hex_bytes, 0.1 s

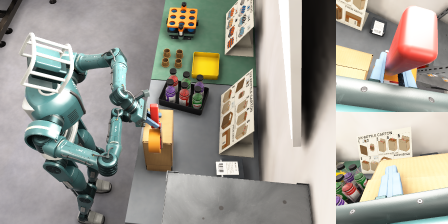R -75 1542 1098, 97 19 13, 14 -1 -99, 0. L -77 1353 922, 71 69 -17, -4 -20 -98, 22. Base. Camera 2703, -2 81 59, 100 2 0

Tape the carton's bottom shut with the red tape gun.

800800800800800800FF97FD7F880C800800800FF6800800800
